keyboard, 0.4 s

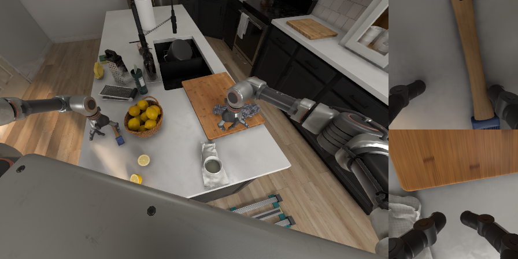R 172 609 420, 0 100 0, 97 0 24, 15, tips 0 -17 145, 23 103 129, 0 15 146, -23 102 129. L -500 703 455, 0 100 0, 95 0 30, 68, tips 0 48 145, 23 -99 133, 0 -38 146, -23 -97 134. Base. Head 15 56. Camera 723, 0 83 56, 100 0 0

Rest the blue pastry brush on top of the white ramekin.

L> d7 r1 w2 x25 thumb 0 -9 -1 index 0 3 2 middle 0 11 -4 ring 0 4 3
